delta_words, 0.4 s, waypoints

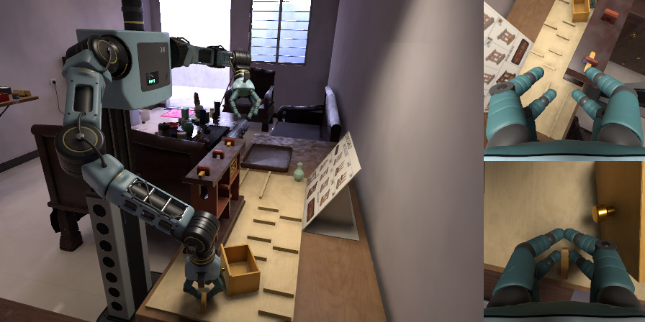R -78 598 572, -1 97 25, 100 0 4, 0, tips 19 -7 130, 19 7 130, -19 13 131, -19 -12 131. L 20 261 1077, 9 82 -56, -99 0 -17, 55, tips 19 36 131, 19 -35 131, -19 -20 131, -19 19 131. Base. Camera 628, 1 39 92, 100 -3 0

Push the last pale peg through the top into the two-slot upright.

R right 64 up 125 near 5 tipnear 5 cw 6 tipright 4 open 1t500501500i500498499m500495498r500504499 L right 0 close 1t500500500i500500500m500501500r500500500 B500500500
